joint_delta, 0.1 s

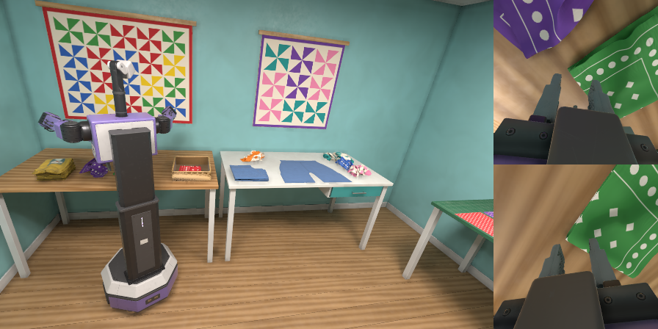R joints 99 35 45 131 42 63 161, 318 -113 58, 10 5 -99, 95 30 11, 37. L joints 94 22 55 110 62 60 -87, 391 29 60, 5 -11 -99, 30 -95 12, 40. Torso joints 833. Base. Camera -1475 319 881, 70 -60 -39, -62 -78 9

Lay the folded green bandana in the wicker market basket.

R473501511490477516496500 L490494497489495494502500
